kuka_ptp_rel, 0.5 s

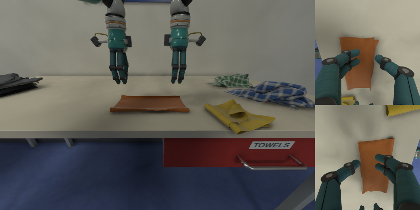R joints 118 41 -91 72 -75 80 54, 586 -66 898, 0 1 -100, -100 -1 0, 33, tips 0 -26 145, 12 24 147, -12 25 147. L joints 107 48 -75 76 -87 89 52, 588 128 895, 0 1 -100, 100 0 0, 33, tips 0 26 145, 12 -24 147, -12 -25 147. Torso joints 414. Base. Head 0 26. Camera 192 0 975, 90 0 -44, 0 -100 0

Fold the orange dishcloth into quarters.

R: PTP_REL {A1 0.28, A2 0.95, A3 -0.05, A4 2.57, A5 -0.29, A6 -0.39, A7 1.65}
R: GRIP(33.4)
L: PTP_REL {A1 0.51, A2 1.24, A3 -0.87, A4 3.06, A5 0.49, A6 -0.69, A7 1.91}
L: GRIP(33.8)
